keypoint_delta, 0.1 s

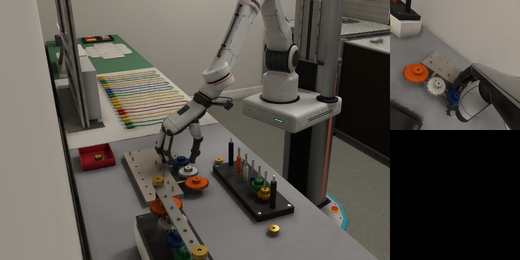R -63 614 1162, -3 100 -1, -93 -3 -36, 48, tips 21 32 176, 30 101 178, 6 102 178, -18 97 173, -39 100 155. Base. Camera 1452, -1 40 92, 100 3 0

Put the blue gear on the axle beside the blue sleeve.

R501479498487499495515499506t500507499i500495499m500497500r500500500l500500500 B500500500
